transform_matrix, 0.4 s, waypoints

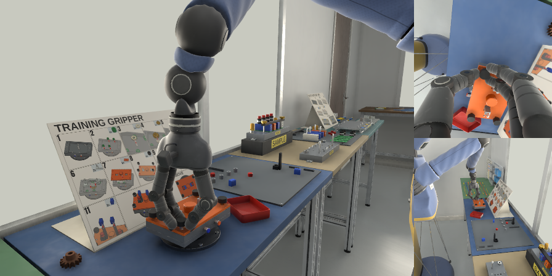R 539 255 79, 4 2 -100, 98 19 4, 11, tips 0 -18 176, 15 16 178, -15 16 177. Base. Camera 185 646 342, 59 -79 -19, -80 -60 -1
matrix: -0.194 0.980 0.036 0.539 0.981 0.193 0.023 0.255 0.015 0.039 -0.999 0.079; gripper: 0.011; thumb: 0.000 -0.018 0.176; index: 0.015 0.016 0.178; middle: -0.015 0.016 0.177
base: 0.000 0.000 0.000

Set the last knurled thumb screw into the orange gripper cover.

matrix: 0.266 0.963 0.037 0.539 0.964 -0.266 -0.003 0.256 0.007 0.036 -0.999 0.079; gripper: 0.000; thumb: 0.000 -0.004 0.171; index: 0.015 0.006 0.174; middle: -0.015 0.005 0.173
